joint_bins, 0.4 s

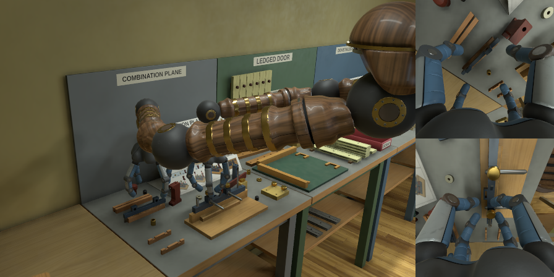R joints -3 75 -89 63 77 -84 -76, 712 184 111, -1 0 -100, -79 61 1, 48, tips 0 -31 178, 31 0 179, 12 37 180, -29 -2 178. L joints 40 71 -81 64 69 -89 121, 834 353 115, 0 0 -100, 13 -99 0, 129, tips 0 75 179, 74 0 179, 0 -74 179, -74 0 179. Torso joints 395. Base. Camera -266 895 728, 76 -55 -33, -58 -81 1

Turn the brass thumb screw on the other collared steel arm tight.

119 129 126 127 130 130 136 52 128 128 128 128 128 128 127 127 128 127 129 128 128 128 128 129 128 128 129 168 128 128 128 128 128 128 128 128 128 128 128 128 128 128 128 128
